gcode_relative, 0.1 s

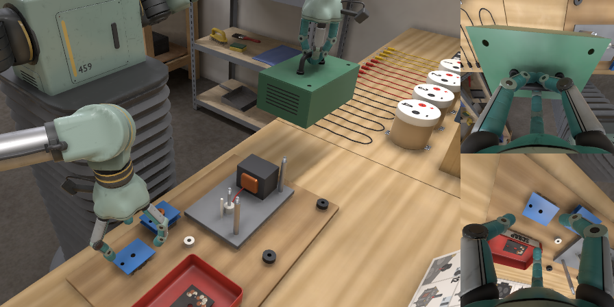R 448 -212 95, 1 4 -100, -1 100 4, 80, tips 0 -48 147, 41 24 147, -42 24 146. L 500 316 295, 0 0 -100, 50 -86 0, 0, tips 0 4 146, 5 -5 146, -5 -4 147. Base. Camera 869 -458 632, -50 63 -60, 77 63 2

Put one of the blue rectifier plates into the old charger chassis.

T1 G91 G1 X-0.9 Y0.6 Z-12.0 A0.0 B0.0 C0.0 S80.6
T2 G91 G1 X0.0 Y0.0 Z0.0 A0.0 B0.0 C0.0 S47.9
